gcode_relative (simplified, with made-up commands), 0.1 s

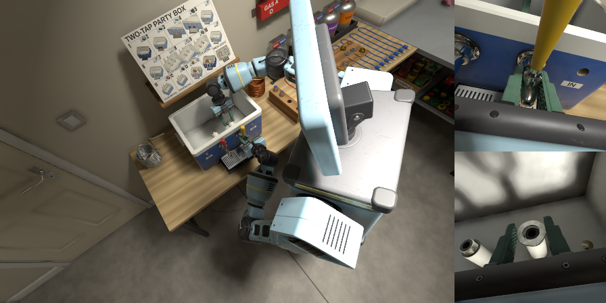R 527 -164 160, -33 19 -92, -49 -87 -1, 40. L 410 -98 163, 81 -46 -36, -49 -87 -1, 23. Base. Camera 102 373 1079, 33 -35 -87, -88 -44 -16

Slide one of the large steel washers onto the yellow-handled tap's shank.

T1 G91 G1 X-1.7 Y1.2 Z0.4 A0.0 B0.0 C0.0 S0.9
T2 G91 G1 X0.0 Y0.0 Z0.0 A0.0 B0.0 C0.0 S0.0
